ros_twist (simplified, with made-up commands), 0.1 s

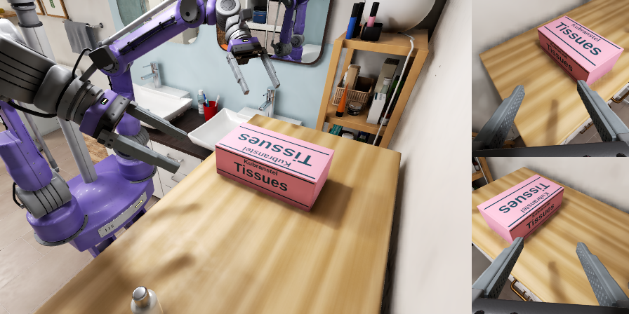R 517 -112 1370, 69 44 -57, 53 -85 0, 80. L 519 215 1369, 68 -45 -58, -55 -83 -1, 80. Camera 789 -370 1626, -40 69 -61, 86 51 0

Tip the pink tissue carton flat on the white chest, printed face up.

right_twist: {linear: {x: 0.001, y: 0.000, z: 0.000}, angular: {x: 0.00, y: 0.00, z: 0.00}}
right_gripper: {position: 0.080}
left_twist: {linear: {x: 0.001, y: 0.000, z: 0.000}, angular: {x: 0.00, y: 0.00, z: 0.00}}
left_gripper: {position: 0.080}
